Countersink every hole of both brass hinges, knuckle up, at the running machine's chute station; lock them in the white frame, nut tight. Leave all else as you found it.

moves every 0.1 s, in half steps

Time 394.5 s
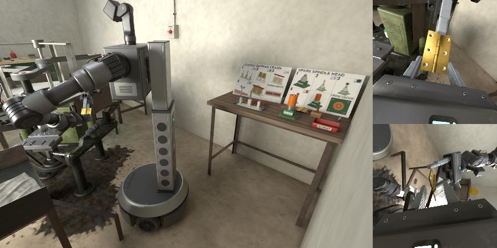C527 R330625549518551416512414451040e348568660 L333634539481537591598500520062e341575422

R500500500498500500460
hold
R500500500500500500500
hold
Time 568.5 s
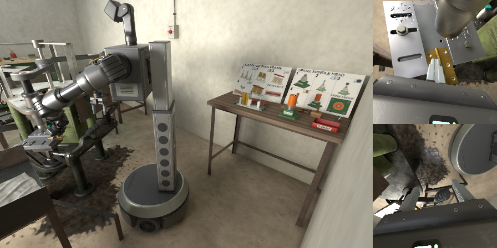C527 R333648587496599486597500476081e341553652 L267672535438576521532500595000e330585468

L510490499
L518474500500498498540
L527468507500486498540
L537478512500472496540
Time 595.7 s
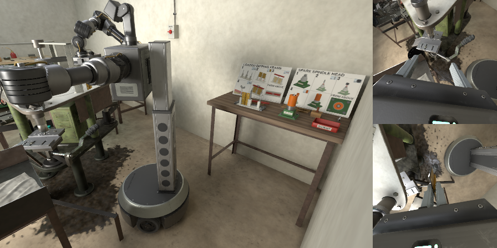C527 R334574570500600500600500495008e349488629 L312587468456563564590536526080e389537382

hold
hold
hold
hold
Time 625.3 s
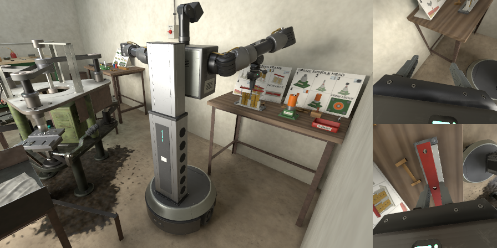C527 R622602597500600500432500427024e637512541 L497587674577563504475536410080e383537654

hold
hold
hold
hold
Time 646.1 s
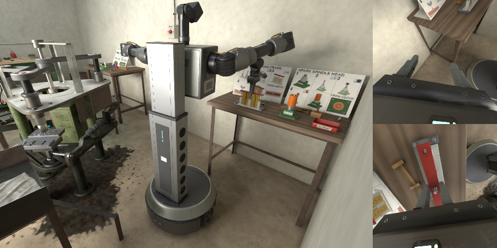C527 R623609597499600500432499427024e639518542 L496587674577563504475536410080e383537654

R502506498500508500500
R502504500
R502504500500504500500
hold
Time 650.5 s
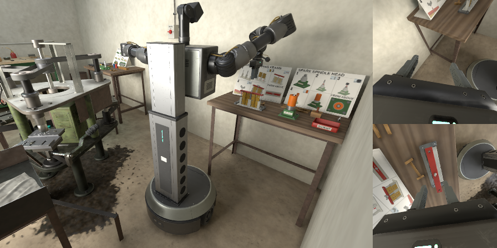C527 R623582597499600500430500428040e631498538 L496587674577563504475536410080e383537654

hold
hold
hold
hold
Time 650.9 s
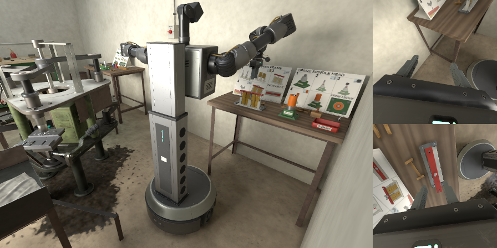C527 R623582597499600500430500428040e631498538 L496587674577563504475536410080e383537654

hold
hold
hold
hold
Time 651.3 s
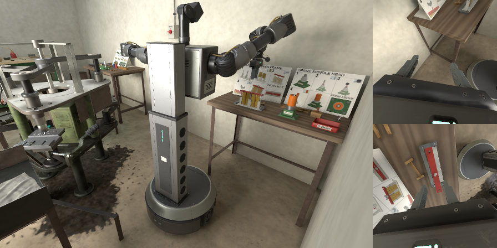C527 R623582597499600500430500428040e631498538 L496587674577563504475536410080e383537654

hold
hold
hold
hold
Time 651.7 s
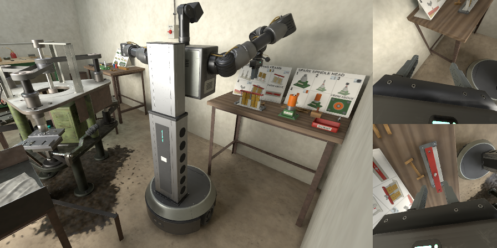C527 R623582597499600500430500428040e631498538 L496587674577563504475536410080e383537654

hold
hold
hold
hold
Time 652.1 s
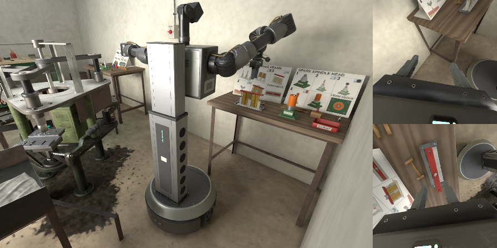C527 R623582597499600500430500428040e631498538 L496587674577563504475536410080e383537654

hold
hold
hold
hold
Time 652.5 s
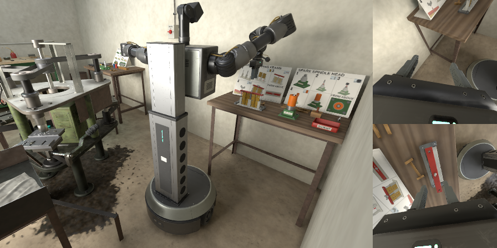C527 R623582597499600500430500428040e631498538 L496587674577563504475536410080e383537654

hold
hold
hold
hold
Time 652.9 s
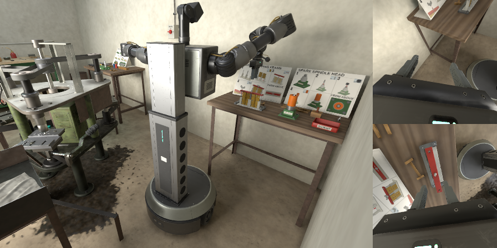C527 R623582597499600500430500428040e631498538 L496587674577563504475536410080e383537654

hold
hold
hold
hold
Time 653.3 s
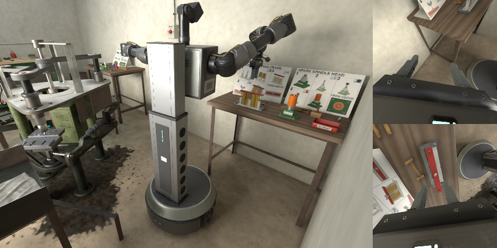C527 R623582597499600500430500428040e631498538 L496587674577563504475536410080e383537654

hold
hold
hold
hold
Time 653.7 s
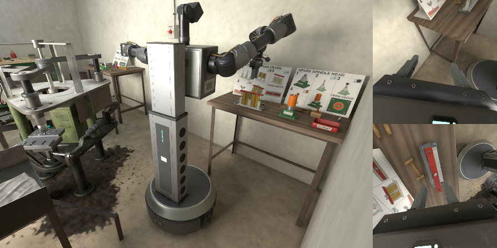C527 R623582597499600500430500428040e631498538 L496587674577563504475536410080e383537654

hold
hold
hold
hold
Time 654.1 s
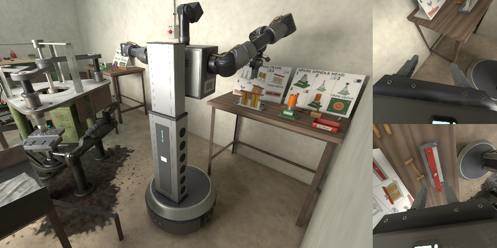C527 R623582597499600500430500428040e631498538 L496587674577563504475536410080e383537654

hold
hold
hold
hold
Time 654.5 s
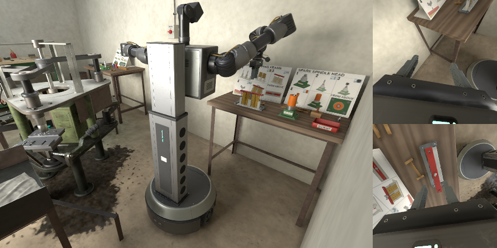C527 R623582597499600500430500428040e631498538 L496587674577563504475536410080e383537654

hold
hold
hold
hold
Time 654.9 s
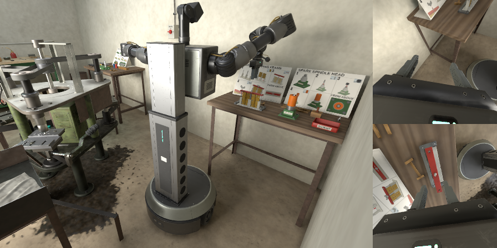C527 R623582597499600500430500428040e631498538 L496587674577563504475536410080e383537654

hold
B500500498
B500500490
B500500479
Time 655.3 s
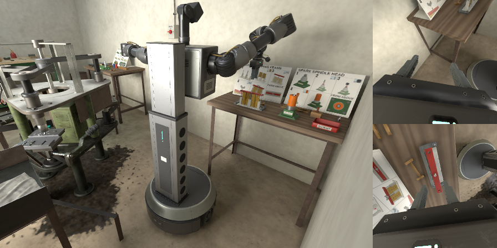C527 R624582596500600500429500429040e631498536 L498587674577563503474536410080e384537655

R502500498 B500500467
R504500496 L504498498 B500500457
B500500447
L504500498 B500500439
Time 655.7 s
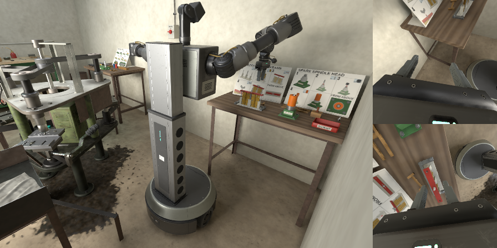C527 R631582580499600500422500438040e631498519 L515587672577563494464536414080e399537667

B500500432
R500500498 L502500500 B500500425
B500500421
B500500418
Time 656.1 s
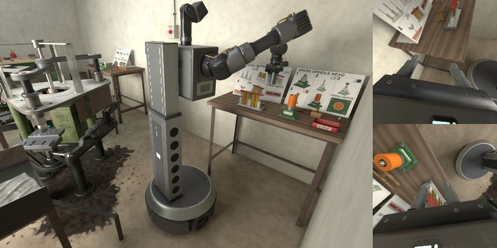C527 R637582548499600500410500456040e625498489 L544587663574563477446536424080e430537683

B500500419
R500498498 B500500418
B500500421
B500500424
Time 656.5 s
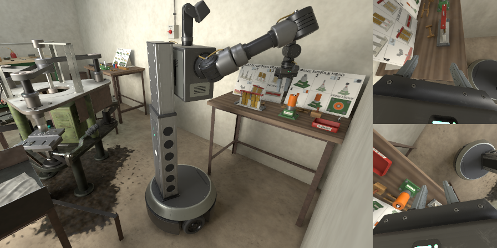C527 R637581513500600500402500478040e611498458 L573587647567563461430536439080e468537693

B500500430
R498500502 B500500437
B500500445
B500500453
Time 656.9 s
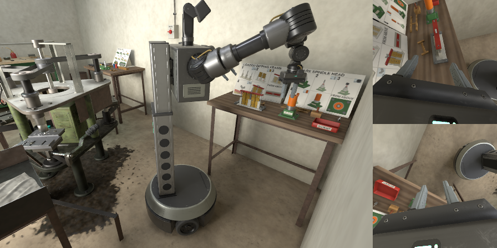C527 R631582485500600501400500497040e595498437 L593587629558563449419536453080e498537694

L498500502 B500500464
R500500502 B500500474
L498500502 B500500485
R500498504 L496500502 B503500495
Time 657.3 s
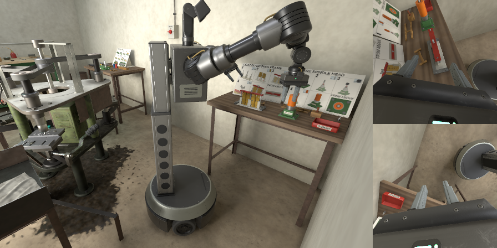C527 R626582474500600501400500506040e587498429 L601587620554563444416536460080e511537693

B512500500
B526500501
B540500501
B551500501
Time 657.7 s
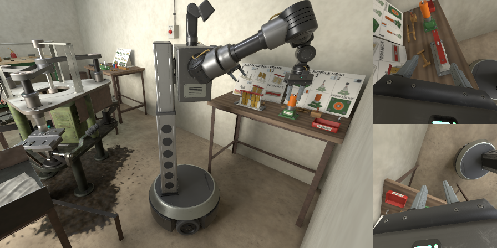C527 R635581475500600501400500506040e596497430 L609586621554563444416536460080e520537694

L510504501 B558500500
B562500500
B561500500
B558500500
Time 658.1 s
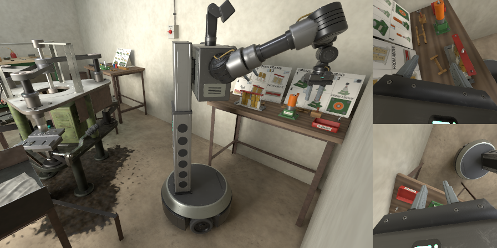C527 R661581478500600500400500506040e621497433 L635587624554563444416536460080e545537697

B550500500
B538500500
B524500500
B510500501
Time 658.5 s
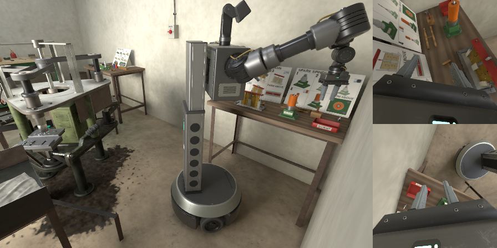C527 R679582480499600500400499506040e638497435 L653587626553564444416535460080e562537699

B501500508
B499500519
R500500502 B500500532
L502502504 B500500544
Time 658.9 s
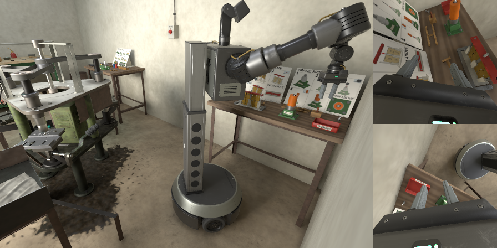C527 R680581486500600501400500501040e643497439 L647586631556563447418536456080e555537699

R505502506 L500502504 B500500555
L496500502 B500500564
B500500570
R498498500 B499500576
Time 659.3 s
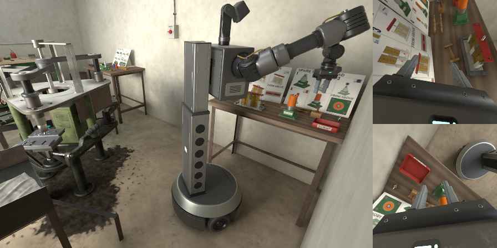C527 R688581513500600500401500483040e659498460 L629587649565563458427536442080e525537699

L500500500 B500500579
B500500579
L498500500 B500500578
B500500575
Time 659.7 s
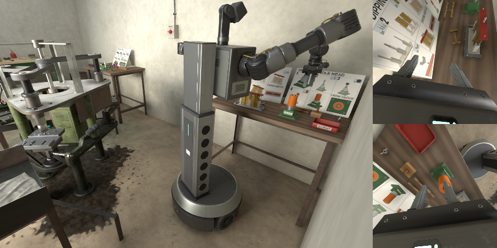C527 R690582547499600500408500461040e674498489 L601587666573563474442536427080e489537691

B500500570
B500500561
B500500552
B500500540
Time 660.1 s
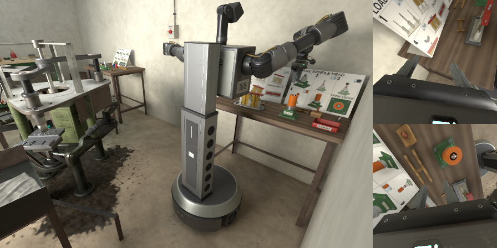C527 R685581574500600500417500445040e681497514 L576587675576563487457536417080e461538679

L504500500 B500500528
R502500496 L504498498 B500500515
R501500494 L504498498
hold
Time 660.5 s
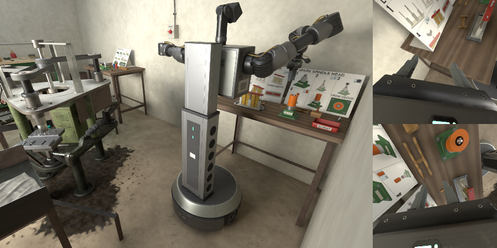C527 R683581582500600500420500440040e682498521 L569587677577563492461536415080e454537675

R502500498
L500500500
hold
hold
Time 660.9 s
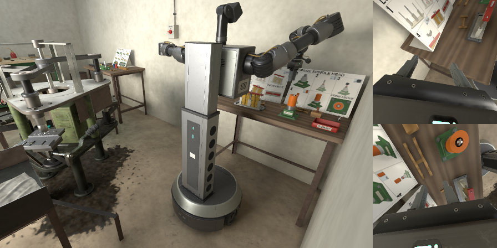C527 R683581581499600500420500440040e682498521 L570587677577563492461536415080e454537675

hold
hold
hold
hold
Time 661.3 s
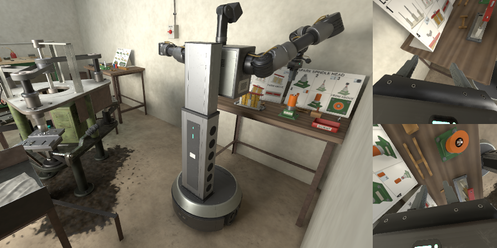C527 R683581581499600500420500440040e682498521 L570587677577563492461536415080e454537675

hold
hold
hold
R500500498500492500518
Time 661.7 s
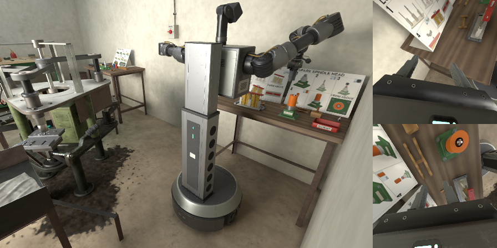C527 R683581581499600500420500440040e682498521 L570587677577563492461536415080e454537675

R502500496500484500500
R501500492500474500500
R501502490500466500500
R501502488500460500500
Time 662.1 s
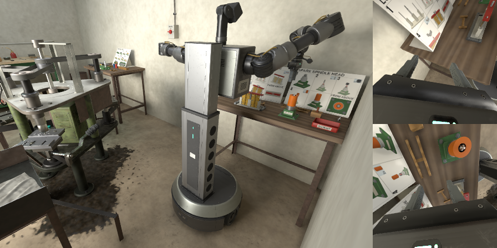C527 R683582580499600500431500428058e682497520 L570587677577563492461536415080e454537675

R503502488500458500500
R503500488500456500500
R503500490500456500500
R501500490500458500500e497492490
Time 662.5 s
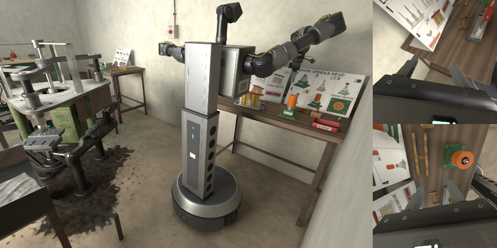C527 R684582578499600500455500411058e682497518 L570587677577563492461536415080e454537675

R501502490500458500500e497492490
R501502488500458500500e497492490
R503502488500458500500
R503502488500458500500
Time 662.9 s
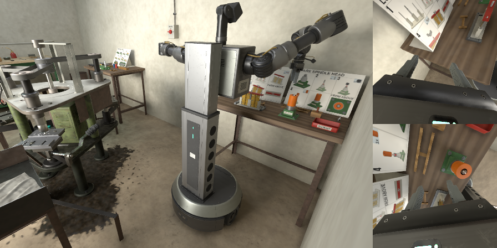C527 R684582575499600500482500402058e682496516 L570587677577563492461536415080e454537675

R503502490500458500500
R503500490500458500500
R501500488500458500500
R501500488500458500500
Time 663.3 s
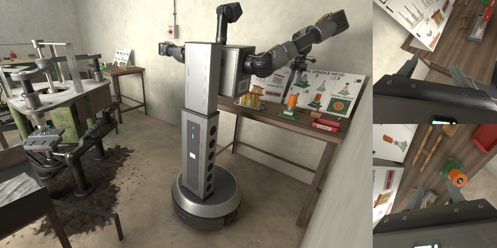C527 R685582573499600500511500401058e682495514 L570587677577563492461536415080e454537675

R503502488500458500500
R503502490502460500500
R503502490502458500500e497492488
R503500488500458500500
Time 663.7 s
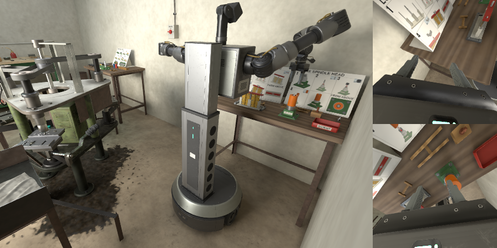C527 R685583571500600500539500408058e682495511 L570587677577563491461536415080e454537675

R501500488500458500500
R501500488500458500500
R503502488500458500500
R505502487500458498500e507512487
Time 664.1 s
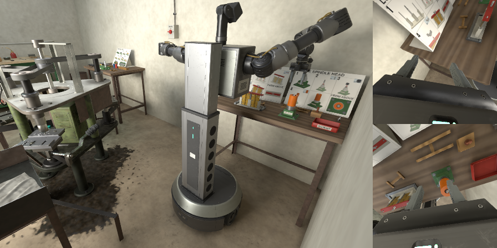C527 R686583569500600500562500421058e681494510 L570587677577563491461536415080e454537675

R505502487500462500500e509516487
R503502492500474500500e507512491
hold
hold
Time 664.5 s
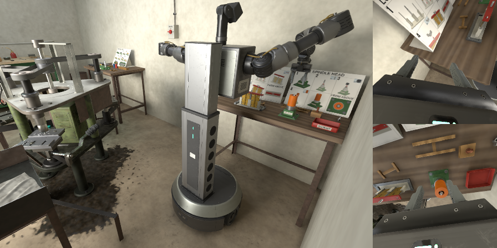C527 R687583567500600500578500437058e683496508 L570587677577563492461536415080e454537675

hold
hold
hold
hold
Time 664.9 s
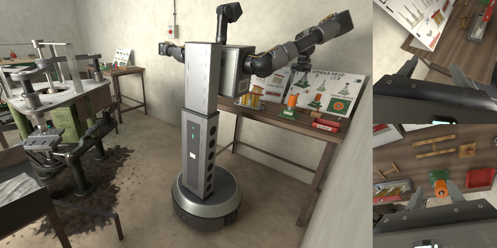C527 R686583567500600500578500437058e683496508 L570587677577563492461536415080e454537675

hold
hold
R511502493500484500500
R523506484498468500500
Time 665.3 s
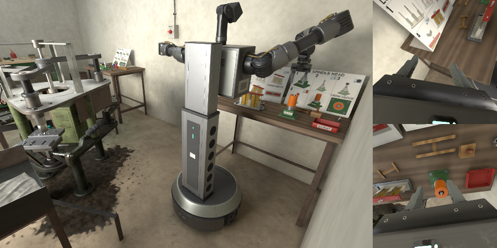C527 R687583567500600500580500439058e683496507 L570587677577563492461536415080e454537675

R536510476498458500500
R543512472496458500500
R553514469496458500500
R557516468496458498500
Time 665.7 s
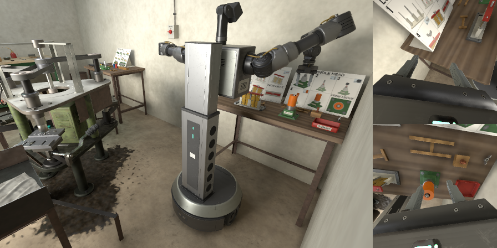C527 R695586562500600498594499465058e684498505 L570587677577563492461536415080e454537675

R561516466496458498500
R561516466496458498500
R563516466496458498500e509520493
R561516468496458498500
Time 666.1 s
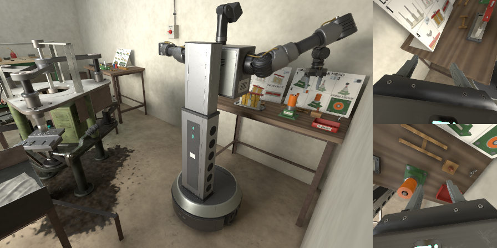C527 R706589556501600496599498489058e685501504 L570587677577563492461536415080e454537675

R563516468496456498500
R561514468496456498500e508516501
R561514468496458498500e510522501
R561514466496458498500e508518503
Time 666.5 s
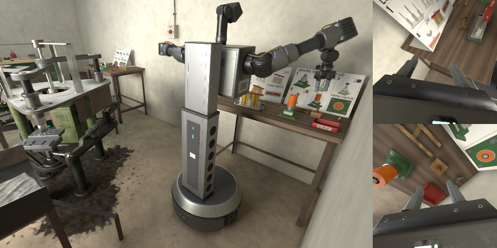C527 R720592549503600493597498522058e687504503 L570587677577563492461536415080e454537675

R563516466494458499500e509520507
R563516468494458499500e511526507
R563522468496458500500
R565532466496460500500
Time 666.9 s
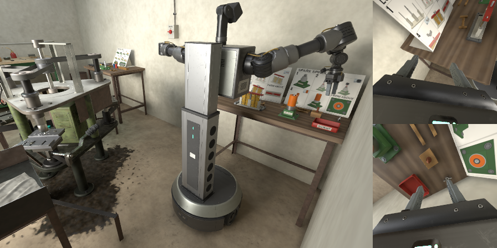C527 R732595542506599491587499549058e689509505 L570587677577563492461536415080e454537675

R567558465496466498500e517550510
R563582468498476498500e523574510
R553600471e523586512
R544600476500496498500e517578514
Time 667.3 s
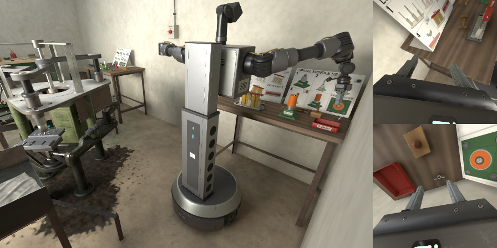C527 R745610536507599490577501564058e692522508 L570587677577563492461536415080e454537675

R532582483500498498500e511566513
R521556490e507550513
R510528495
R504510500
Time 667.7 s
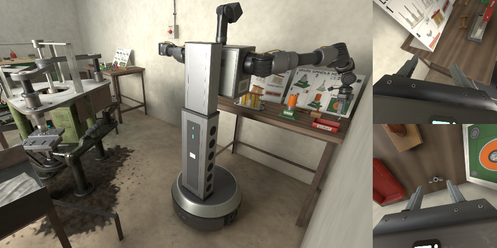C527 R750622533507599490576501564058e694532511 L570587677577563492461536415080e454537675

hold
hold
hold
hold
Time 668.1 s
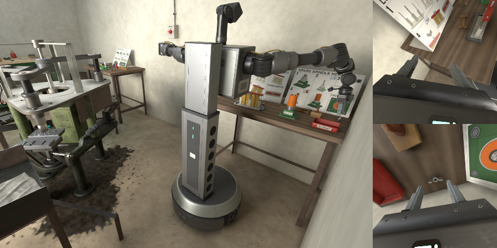C527 R750623533508599490577500564058e694532510 L570587677577563492461536415080e454537675

hold
hold
hold
hold
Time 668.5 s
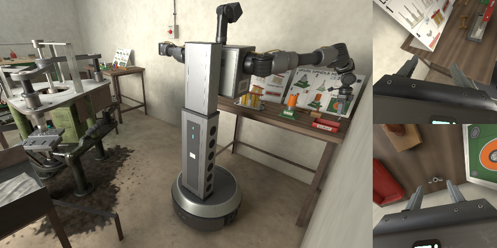C527 R750623533508599490577500564058e694532510 L570587677577563492461536415080e454537675

hold
hold
hold
hold
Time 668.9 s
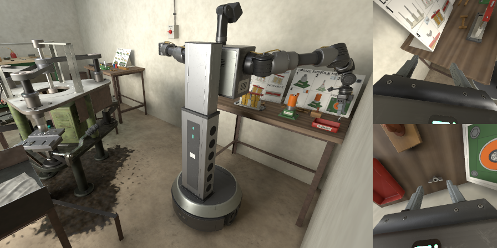C527 R750623533508599490577500564058e694532510 L570587677577563492461536415080e454537675

hold
hold
hold
hold
